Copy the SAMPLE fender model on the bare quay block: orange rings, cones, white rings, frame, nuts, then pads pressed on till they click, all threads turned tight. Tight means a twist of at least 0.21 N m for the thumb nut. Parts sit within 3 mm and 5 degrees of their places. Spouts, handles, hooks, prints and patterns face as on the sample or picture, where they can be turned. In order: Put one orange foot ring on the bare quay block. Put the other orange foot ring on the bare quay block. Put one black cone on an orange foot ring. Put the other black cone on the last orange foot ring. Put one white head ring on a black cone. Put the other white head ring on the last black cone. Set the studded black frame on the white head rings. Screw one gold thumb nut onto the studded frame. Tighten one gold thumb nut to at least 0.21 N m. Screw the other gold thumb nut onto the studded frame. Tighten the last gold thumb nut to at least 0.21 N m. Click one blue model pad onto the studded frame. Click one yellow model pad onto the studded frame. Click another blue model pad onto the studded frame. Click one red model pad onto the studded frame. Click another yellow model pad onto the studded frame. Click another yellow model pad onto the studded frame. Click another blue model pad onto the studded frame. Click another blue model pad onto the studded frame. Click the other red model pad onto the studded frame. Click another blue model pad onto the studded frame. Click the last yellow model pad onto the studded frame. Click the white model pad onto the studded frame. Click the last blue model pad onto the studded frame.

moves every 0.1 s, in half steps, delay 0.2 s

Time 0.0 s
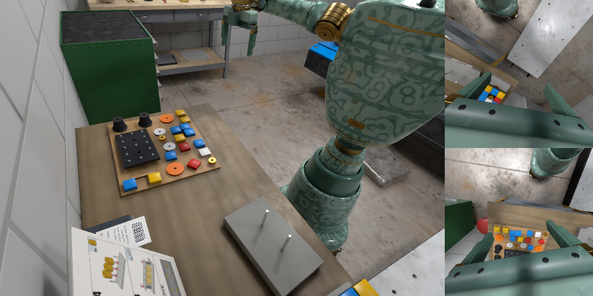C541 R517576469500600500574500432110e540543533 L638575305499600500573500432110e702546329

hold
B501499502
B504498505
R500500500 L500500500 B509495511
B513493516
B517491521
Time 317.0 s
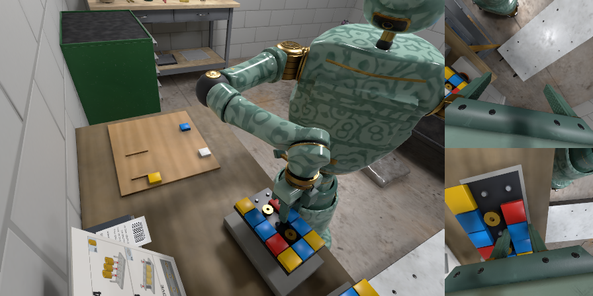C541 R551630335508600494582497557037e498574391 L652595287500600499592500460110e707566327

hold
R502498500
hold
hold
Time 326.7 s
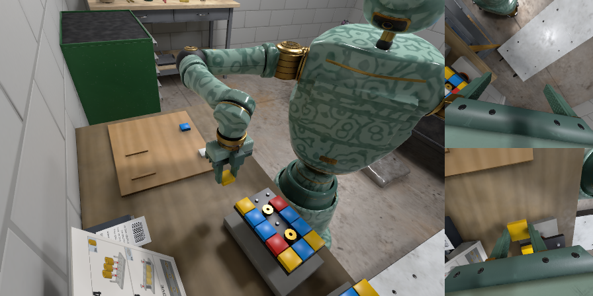C541 R516622356500600500586500551037e482570419 L652595287500600499592500460110e707566327

R601482463500494498500
R592498468500494500500
R577512475
R548524483
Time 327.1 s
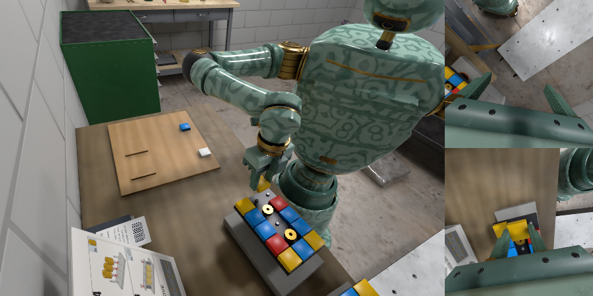C541 R537619348499600501584500555037e490566402 L652595287500600499592500460110e707566327

R521528492
R504518498
hold
hold
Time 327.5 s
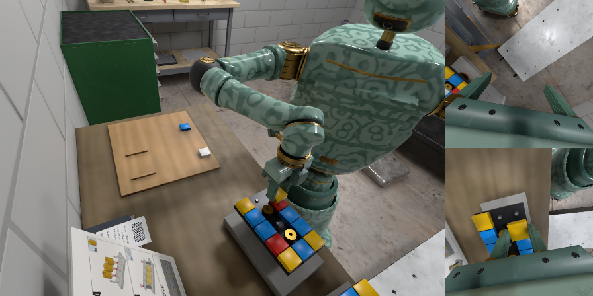C541 R543624345500600500584500555037e494569397 L652595287500600500592500460110e707566327

hold
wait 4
R500500504
hold
hold
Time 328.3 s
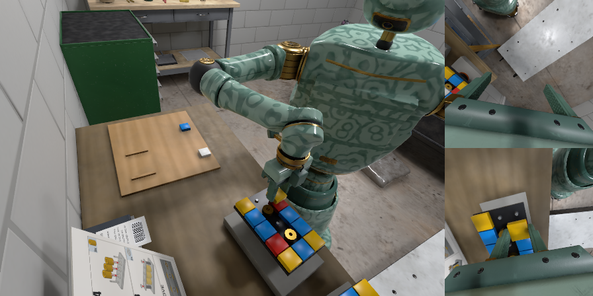C541 R543624346500600500584500555037e493569397 L652595287500600500592500460110e707566327

hold
R492500513
R485504526
R483512528
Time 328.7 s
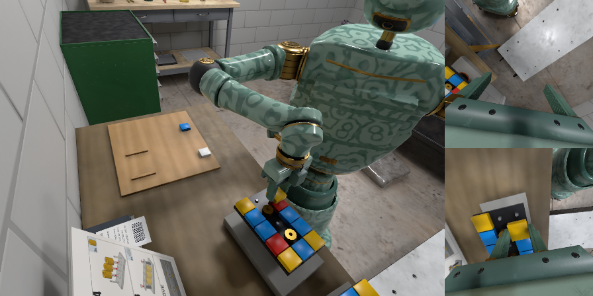C541 R543624347500600500583500555037e493569398 L652595287500600500592500460110e707566327

R488518521
R493518511
R498516504
R500518502
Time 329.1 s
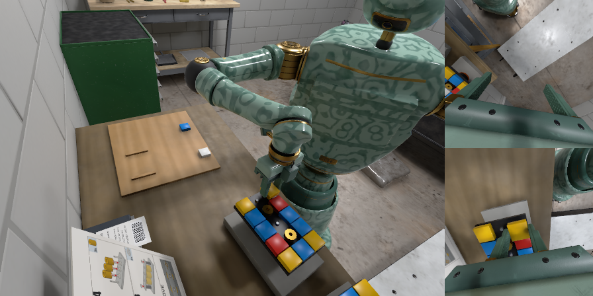C541 R540627351500600500584500555037e490571402 L652595287500600500592500460110e707566327

R500518500
R500510500
hold
hold
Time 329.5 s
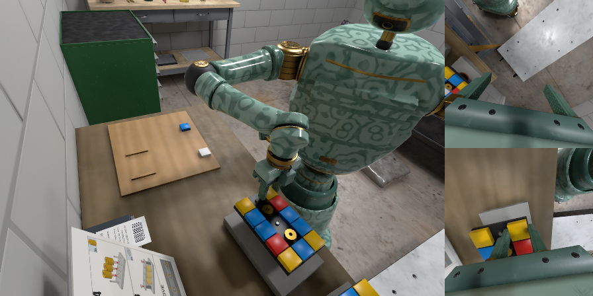C541 R540630351500600500583500555037e490573402 L652595287500600499592500460110e707566327

R500510500
R500516502
R500520502
R500524502
hold
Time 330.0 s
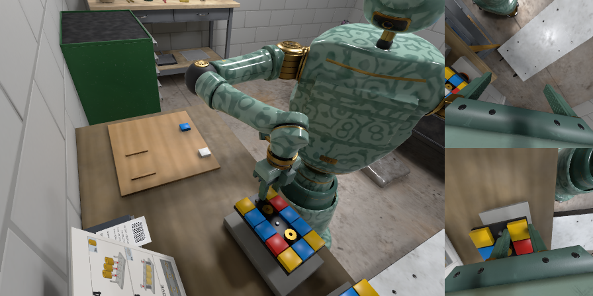C541 R540630351500600499583501555037e490573402 L652595287500600499592500460110e707566327

R500524500
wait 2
R500512502
R500502502
R500498502
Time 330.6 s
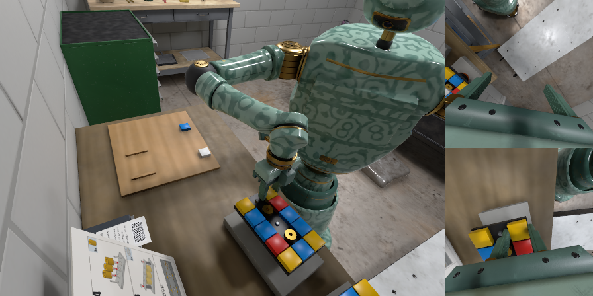C541 R540630351500600500584500555037e490573402 L652595287500600499592500460110e707567327

R500496502
hold
hold
R500494502
hold
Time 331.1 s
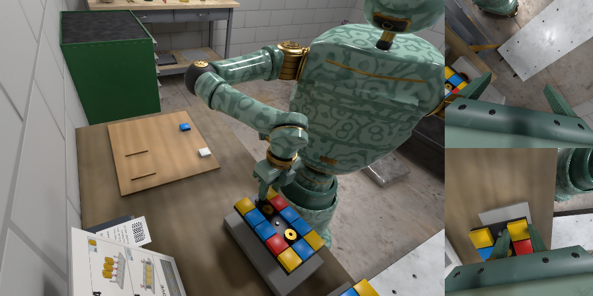C541 R540630351500600500584500555037e490573403 L652595287500600500592500460110e707566327

hold
R500496502500500500510
R500498502500500500508
hold
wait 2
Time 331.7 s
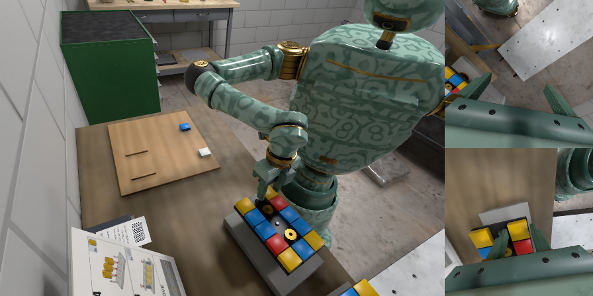C541 R540630351500600500584500555045e489573403 L652595287500600499592500460110e707566327

hold
hold
R500484500
R498468504
R483464524
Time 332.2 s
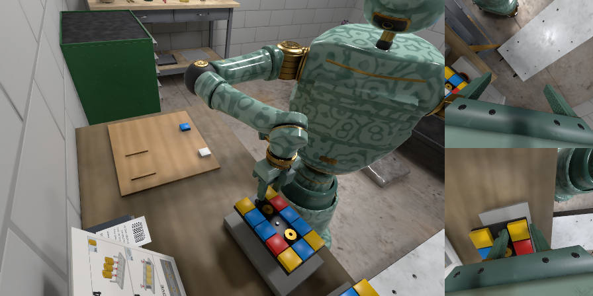C541 R540630351500600500584500555045e490572403 L652595287500600500592500460110e707566327

R464472550
R446492570500504500500
R436514583500506500504
R434526587502506500500
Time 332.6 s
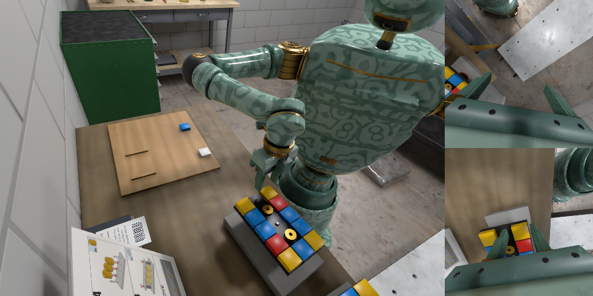C541 R533624360500600499584500554045e484569413 L652595287500600500592500460110e707566327

R434530587502506500500
R434532587502506500500
R434532587502506500500
R436532587500506500500
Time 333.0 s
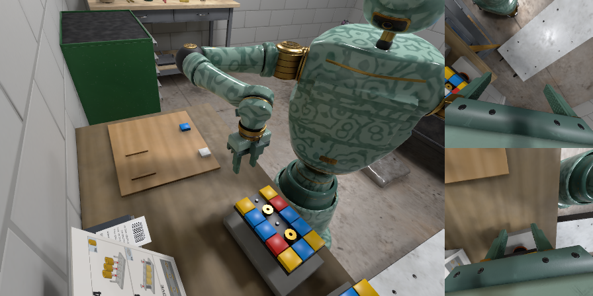C541 R521629377501600500586500551049e479573439 L652595287500600500592500460110e707566327

R436532587500508500500
R436530587502508502500
R436530585502506502500
R443528578500504500500
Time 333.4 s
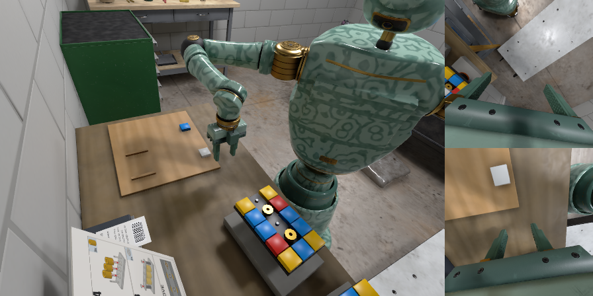C541 R505637398500600500589500546049e482573465 L652595287500600500592500460110e707566327

R450524567500504500500
R462516548
R476510532e517502528
R488506515
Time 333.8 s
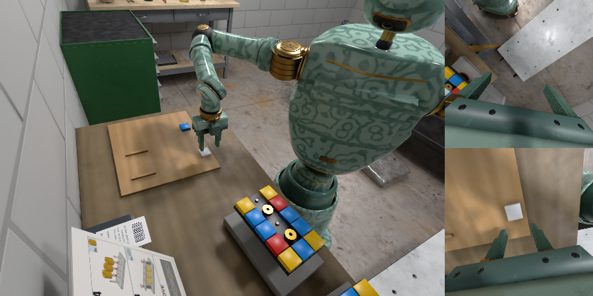C541 R494642412500600500590500544049e489569481 L652595287500600500592500460110e707566327

hold
hold
hold
hold
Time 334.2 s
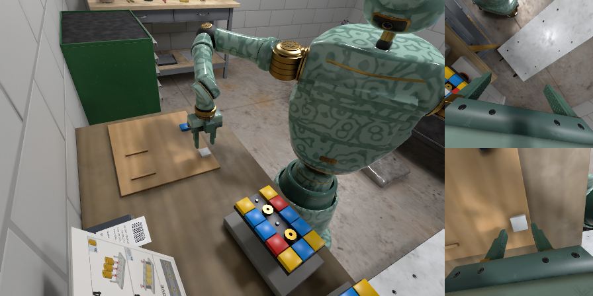C541 R493642414500600500590500543049e490570483 L652595287500600499592500460110e707566327

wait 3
R502510500
R502524498
R502532498
R502534500
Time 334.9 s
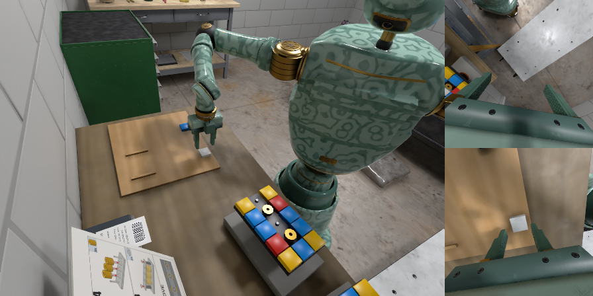C541 R493646413500600500590500543049e489570482 L652595287500600499592500460110e707566327

R500530502
R500524502
R500512500
hold
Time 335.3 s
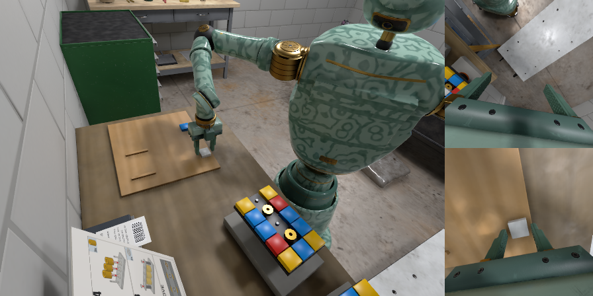C541 R493652414500600500590500543049e488571480 L652595287500600499592500460110e707566327

R502500500
R502500500500500500460
R500500500500500500460
R500498502500500500460
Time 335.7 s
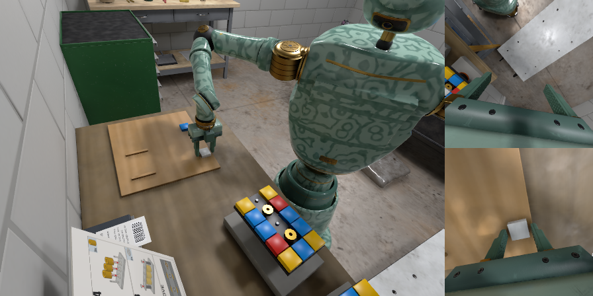C541 R493652413500600500590500544037e488571480 L652595287500600499592500460110e707566327

hold
hold
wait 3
R500484500
R502464498
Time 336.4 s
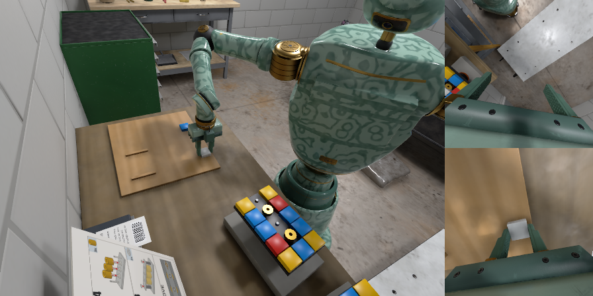C541 R493652414500600500590500544037e488571480 L652595287500600500592500460110e707566327

R507444491
R515430478
R530432451500498500500
R542440428500496500500
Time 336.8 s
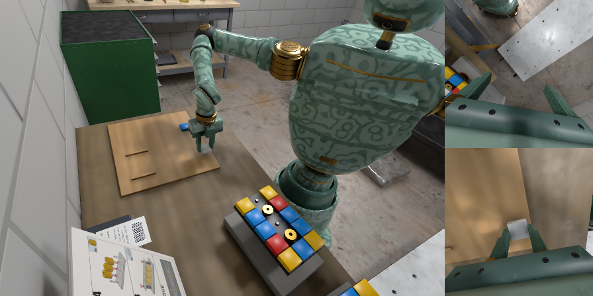C541 R494643412500600500590500543037e489570481 L652595287500600499592500460110e707566327

R550452415500496500500
R555462410500496498500
R557468408500494498500e472506378
R557472408
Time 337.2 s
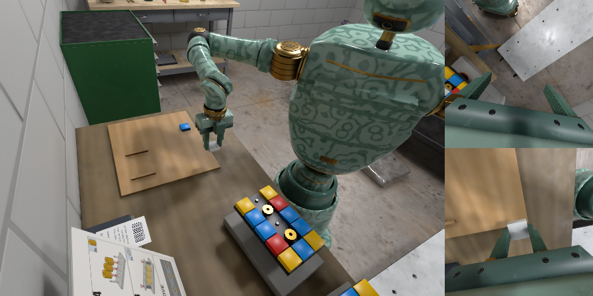C541 R503631396500600500589500545037e481572461 L652595287500600499592500460110e707566327

R555474408500496502500
R557476408498496500500
R557476408498494500500
R557476408
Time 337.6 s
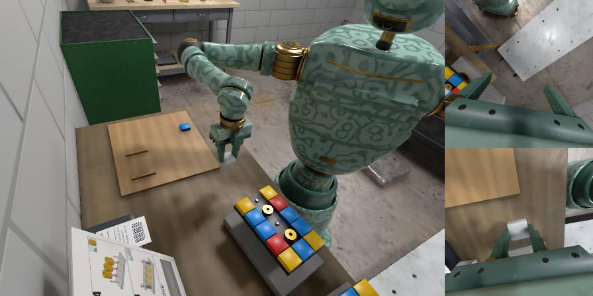C541 R516625374500600501587500549037e479572434 L652595287500600499592500460110e707567327

R557476408498496500500
R557476408498496500500
R557476408498494500500
R557478408
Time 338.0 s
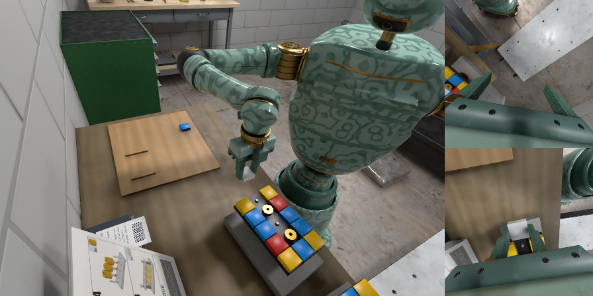C541 R528620354500600501586500552037e486568410 L652595287500600499592500460110e707567327

R555484408498496498500
R555492410498496498500
R549506419498496500500
R540520434
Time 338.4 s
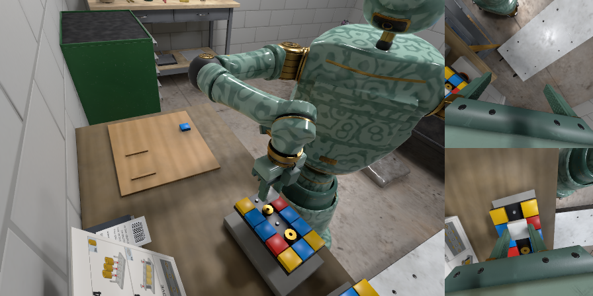C541 R539617336500600501584499554037e498566391 L652595287500600499592500460110e707567327

R523530458
R508530481
R498518496
hold
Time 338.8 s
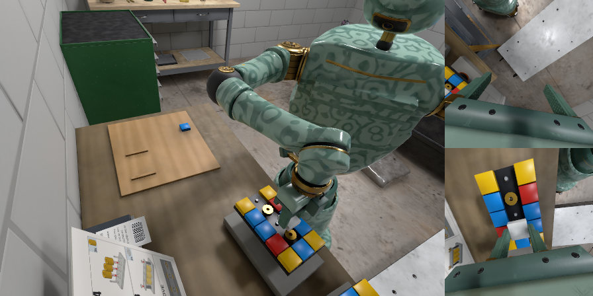C541 R546622323500600501583500555037e506569383 L652595287500600499592500460110e707567327

R500500502
hold
hold
hold
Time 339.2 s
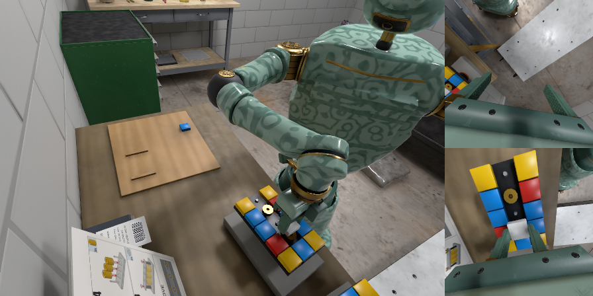C541 R546623323500600500583500555037e506570383 L652595287500600500592500460110e707567327

hold
hold
hold
R500498502
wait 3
R493500511
R486504521
R483508526
R483512524
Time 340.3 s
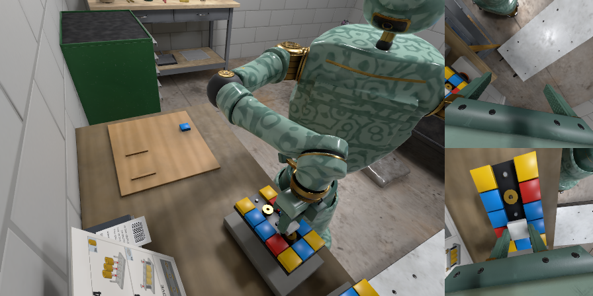C541 R545623326500600500583500555037e504570385 L652595287500600500592500460110e707567327

R490516517
R497516508
R500514502
R500510500
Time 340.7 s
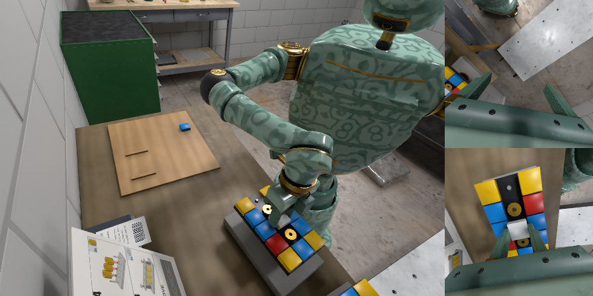C541 R542626329500600500583500555037e501572388 L652595287500600500592500460110e707567327

R500506500
hold
hold
hold
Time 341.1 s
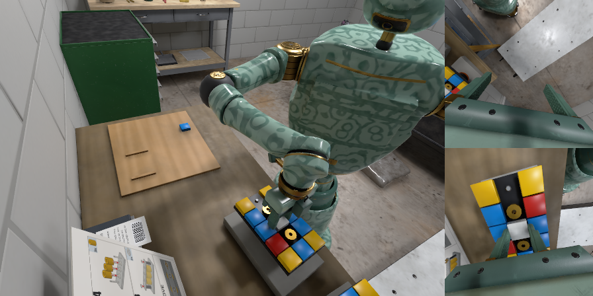C541 R542628329500600500583500555037e501573387 L652595287500600500592500460110e707567327

R500500502500500500510
R500500502500500500505
hold
hold
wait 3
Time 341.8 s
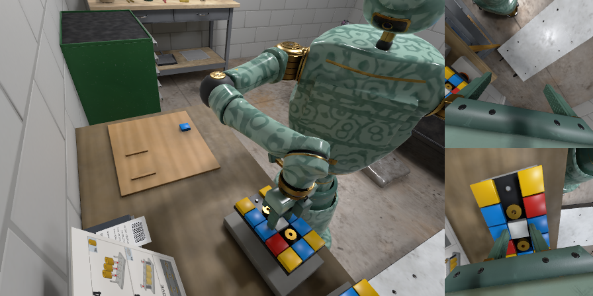C541 R542628329500600500583500555042e501573388 L652595287500600500592500460110e707567327

hold
R500492500
R500486500
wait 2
R500498502
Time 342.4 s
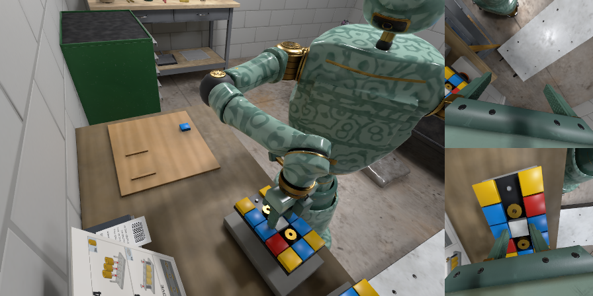C541 R542627329500600500583500555042e501572387 L652595287500600500592500460110e707567327

R500498502500500500471
hold
hold
hold
R500502500
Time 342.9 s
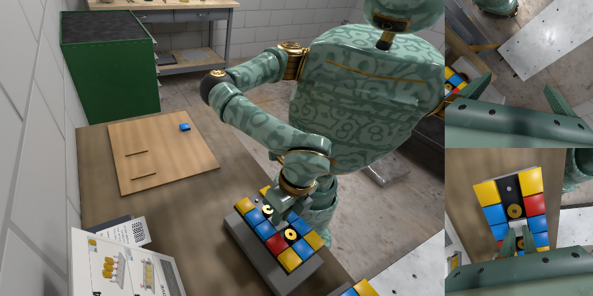C541 R542626329500600500583500555013e501572387 L652595287500600500592500460110e707567327

R500510500
R502512502
hold
hold
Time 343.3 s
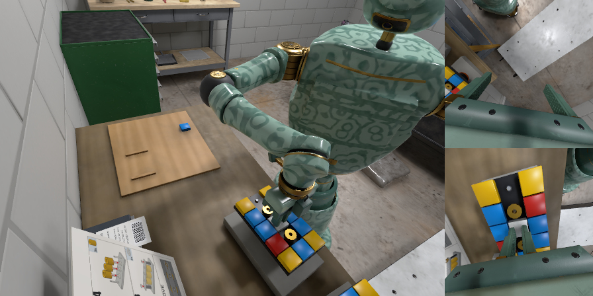C541 R542628329500600500583500555014e501573387 L652595287500600499592500460110e707567327

hold
R500510502
R500518502
R500522502
R500526502
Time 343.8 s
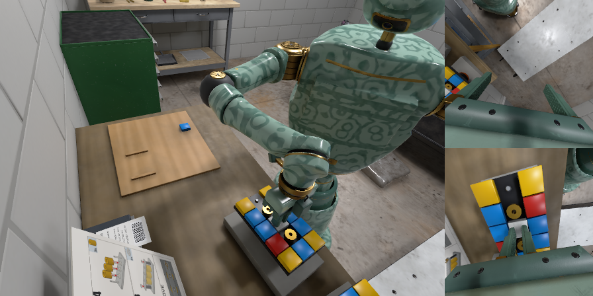C541 R542628329500600499583501555014e501573388 L652595287500600499592500460110e707567327

R500528502
hold
R500526502
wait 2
R500510502
R500494504
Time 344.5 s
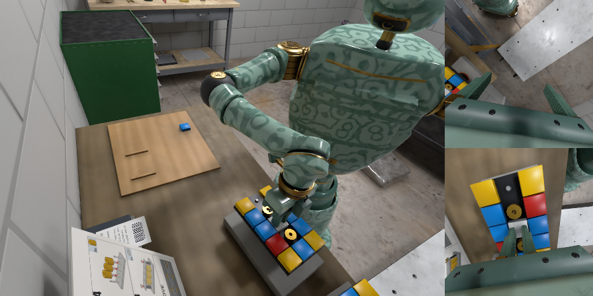C541 R542628329500600500583500555014e501574387 L652595287500600499592500460110e707567327

R492466515
R482442530e477472526
R467452559
R451476581500502500537
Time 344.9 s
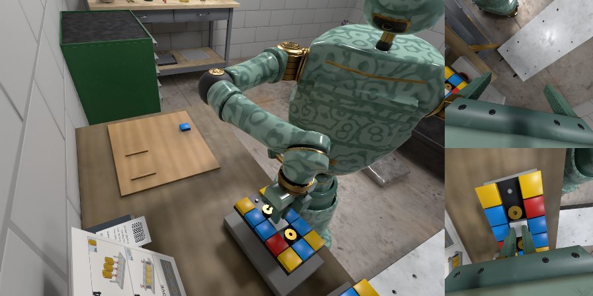C541 R540621333500600500583500555013e499570390 L652595287500600499592500460110e707567327

R443496592
R443506594502502500500
R443514594502504500500
R443520594
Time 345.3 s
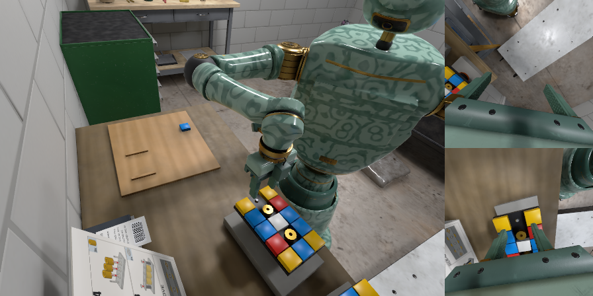C541 R530620350500600500584500554050e487568408 L652595287500600500592500460110e707567327

R445522594502504500500
R445520594
R443520594500504500500
R443522594
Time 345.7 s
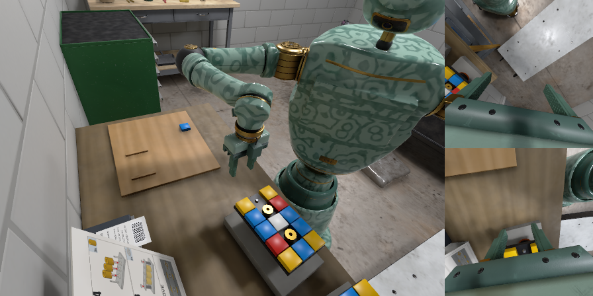C541 R517624372500600499586500552050e479571431 L652595287500600500592500460110e707567327

R445522594502504500500
R445522592
R445522592502502500500
R445520592502504500500
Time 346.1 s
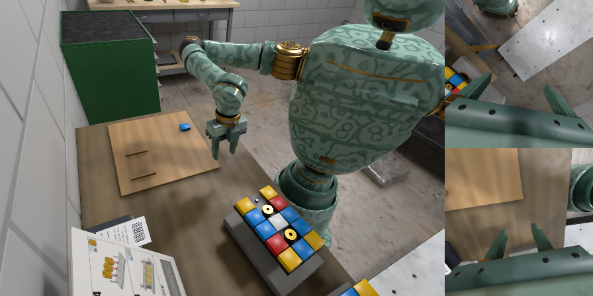C541 R506628390500600500587500550050e480572457 L652595287500600500592500460110e707567327

R445520592500504500500
R443520592500502500500
R443520592500502500500
R445522592502504500500e555494581
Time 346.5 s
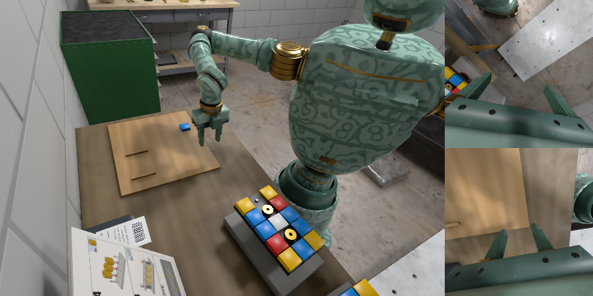C541 R494633410500600499588500548050e489569481 L652595287500600500592500460110e707567327

R445520592502504500500e558502575
R445520592500504500500
R445520592
R447520591500502502500e551506546
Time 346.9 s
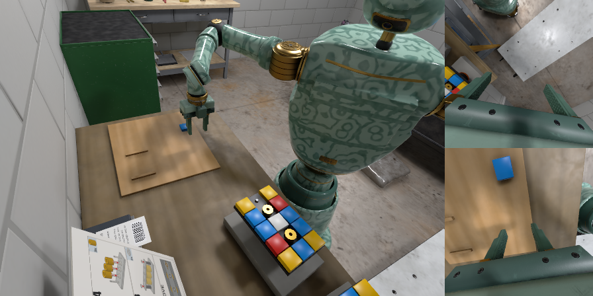C541 R483637430501600500589499546050e501569498 L652595287500600500592500460110e707567327

R453518581e542512535
R458514568e530508523
R468510551502502500500e519506514
R480506534
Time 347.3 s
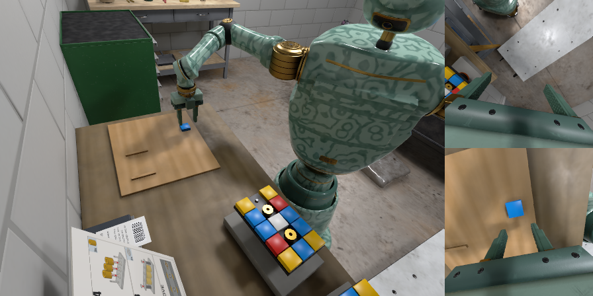C541 R472641447500600499589500545050e511570506 L652595287500600500592500460110e707566327

R492504517
hold
hold
hold
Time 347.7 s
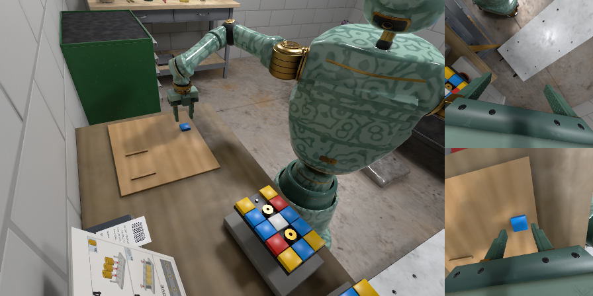C541 R470642452500600500590500544050e512571507 L652595287500600500592500460110e707566327

hold
hold
R498500498
hold
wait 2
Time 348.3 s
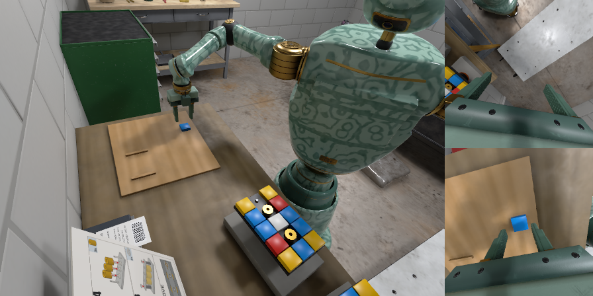C541 R470642451500600500590500544050e512571507 L652595287500600499592500460110e707566327

R504510500
R506524499
R504532498500502500500
R502534500e496514498
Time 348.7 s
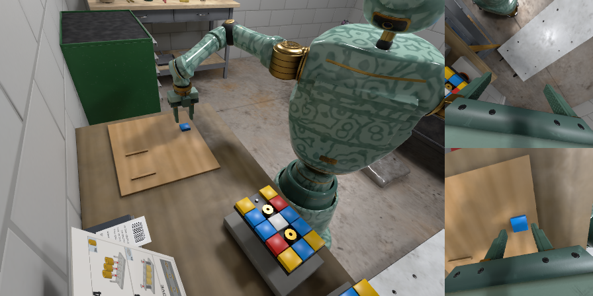C541 R470646451500600500590499544050e512571507 L652595287500600499592500460110e707566327

R502530500e498518498
R500524500e498514498
R500514500e498502500
hold
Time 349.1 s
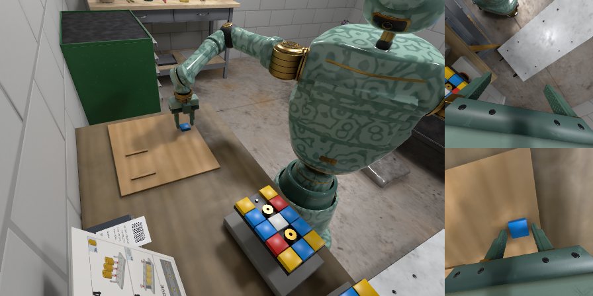C541 R471652451501600500590499543050e511574506 L652595287500600500592500460110e707567327

hold
hold
R500498500500500500460
R500498502500500500460
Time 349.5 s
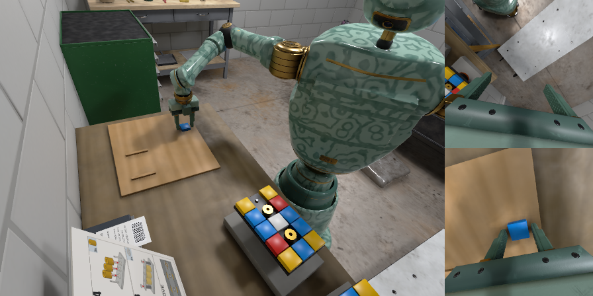C541 R471652451500600500590500543050e511574506 L652595287500600500592500460110e707566327

R502498502500500500460
R502500500500500500490
R500500500500500500490
R500500500500500500490
